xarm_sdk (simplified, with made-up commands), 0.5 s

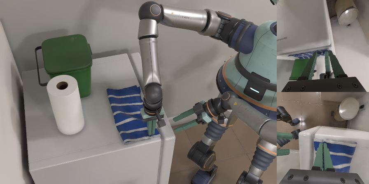R 440 -252 25, 0 1 -100, 82 -57 -1, 2. L 360 -185 49, 51 -60 -62, 75 66 -1, 40. Camera 1081 198 1113, -53 -42 -74, -64 77 1
right.set_servo_cartesian([440.0, -251.5, 25.4, -179.7, -0.2, 55.4])
right.set_gripper_position(19)
left.set_servo_cartesian([359.8, -184.9, 49.2, -179.3, 51.8, 131.6])
left.set_gripper_position(425)

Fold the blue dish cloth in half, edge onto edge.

right.set_servo_cartesian([442.2, -261.6, 68.8, -183.2, -0.3, 55.5])
right.set_gripper_position(0)
left.set_servo_cartesian([361.1, -186.6, 49.1, -179.3, 51.8, 131.6])
